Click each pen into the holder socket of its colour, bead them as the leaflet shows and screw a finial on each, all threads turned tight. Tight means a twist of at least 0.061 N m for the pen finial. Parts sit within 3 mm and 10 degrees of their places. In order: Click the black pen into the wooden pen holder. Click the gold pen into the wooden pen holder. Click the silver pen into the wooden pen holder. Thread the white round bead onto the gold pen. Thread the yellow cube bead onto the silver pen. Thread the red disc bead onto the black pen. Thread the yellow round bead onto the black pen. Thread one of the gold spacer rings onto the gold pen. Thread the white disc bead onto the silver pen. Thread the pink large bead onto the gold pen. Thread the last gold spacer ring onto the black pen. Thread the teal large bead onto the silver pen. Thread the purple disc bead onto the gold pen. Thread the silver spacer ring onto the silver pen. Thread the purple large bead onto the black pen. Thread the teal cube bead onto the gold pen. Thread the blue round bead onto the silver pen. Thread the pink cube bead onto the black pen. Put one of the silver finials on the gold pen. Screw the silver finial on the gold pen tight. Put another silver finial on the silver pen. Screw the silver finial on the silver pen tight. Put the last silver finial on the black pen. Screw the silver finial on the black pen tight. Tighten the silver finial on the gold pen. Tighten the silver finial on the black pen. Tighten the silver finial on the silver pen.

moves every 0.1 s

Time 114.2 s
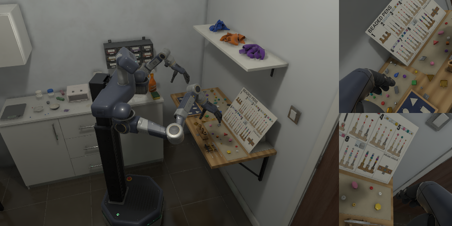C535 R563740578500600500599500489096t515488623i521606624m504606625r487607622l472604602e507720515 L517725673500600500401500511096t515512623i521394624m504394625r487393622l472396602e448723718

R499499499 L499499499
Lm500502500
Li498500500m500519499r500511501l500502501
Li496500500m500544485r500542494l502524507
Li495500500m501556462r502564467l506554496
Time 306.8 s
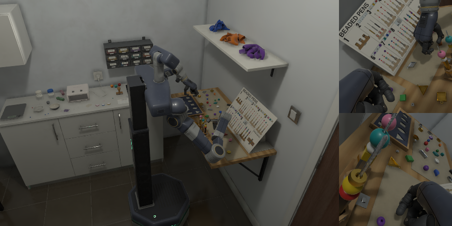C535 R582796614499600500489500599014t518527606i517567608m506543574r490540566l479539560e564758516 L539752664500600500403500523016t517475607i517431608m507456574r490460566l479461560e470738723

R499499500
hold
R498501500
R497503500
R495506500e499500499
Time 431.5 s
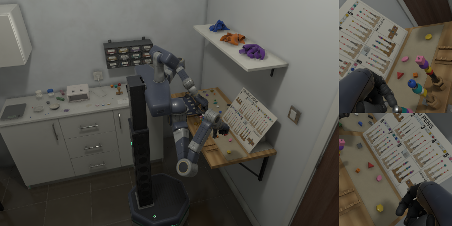C535 R573752549500600500569500573013t517527606i518566608m506543574r490540566l479539559e523756487 L556765628500600500408500540002t519466606i519443607m507456572r490460565l479459559e517710716

Lt499495499
Lt498495499
Li502505498
Lt498495498
Lt497495498i503506498
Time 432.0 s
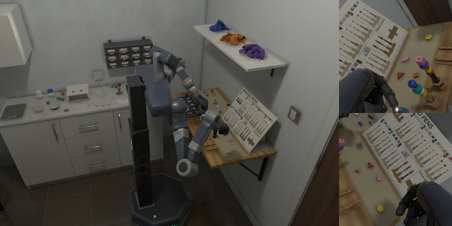C535 R573752549500600500569500573013t517527606i518566608m506543574r490540566l479539559e523756487 L556764628500600500408500540000t516465606i520443608m507456573r490460565l479459559e517710716

Lt497494498i503506498
hold
Lt498494498i501507497
hold
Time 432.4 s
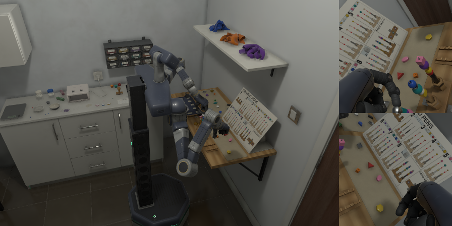C535 R573752549500600500569500573013t517527606i518566608m506543574r490540566l479539559e523756487 L556764628500600500408500540000t512464606i524445609m507456573r490460565l479459559e517710716

Lt497500500i503501499
Lt496502500i503498500
Lt497503500i502497500
Lt502503500i498495500
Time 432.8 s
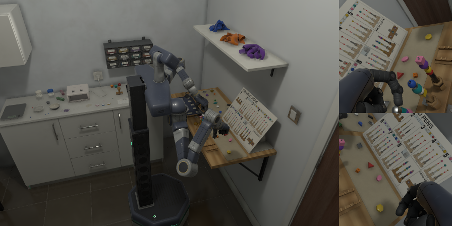C535 R573752549500600500569500573013t517527606i518566608m506543574r490540566l479539559e523756487 L556765628500600500408500540000t508465606i528444608m507456573r490460565l479459559e517710716

Lt507503500i493495500
Lt510503500i491496500
Lt508502500i493499500
Lt505499499i497503499
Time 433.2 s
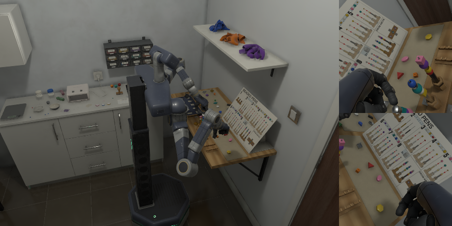C535 R573752549500600500569500573013t517527606i518566608m506543574r490540566l479539559e523756487 L556765628500600500408500540005t517468606i519439608m507456573r490460565l479459559e517710716

Lt502496499i500506499
Lt501494499i501508498
Lt499495499
L499500500
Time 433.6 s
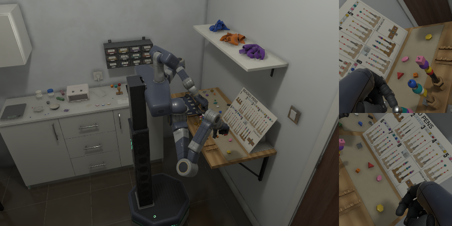C535 R573752549500600500569500573013t517527606i518566608m506543574r490540566l479539559e523756487 L556764628500600500408500540001t518465606i519443608m507456572r490460565l479459559e517710716

Lt498495499i501505498
Lt497495499i502505498
Lt497495498i503506498
Lt497494498
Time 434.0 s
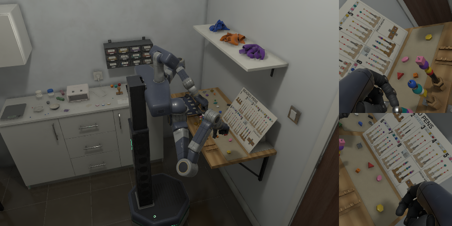C535 R573752549500600500569500573013t517527606i518566608m506543574r490540566l479539559e523756487 L556764628500600500408500540000t515465607i521443609m507456573r490460565l479459559e517710716

Li502507498
Lt498493498
Li501507497
Lt497499500i502501499
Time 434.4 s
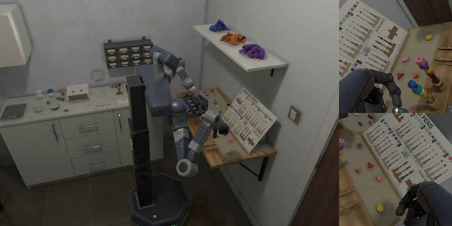C535 R573752549500600500569500573013t517527606i518566608m506543574r490540566l479539559e523756487 L556764627500600500408500540000t511463606i525446609m507456573r490460565l479459559e517710716

Lt496502500i503498499
Li503497500
Lt500503500i500496500
Lt506503500i496496500
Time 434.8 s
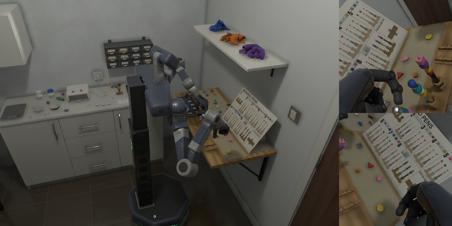C535 R573752549500600500569500573013t517527606i518566608m506543574r490540566l479539559e523756487 L556765628500600500408500540002t508466606i527442608m507456573r490460565l479459559e517710716

Lt509503500i491496500
Lt510502500i492497500
Lt506500499i495501499
Lt503497499i499505499
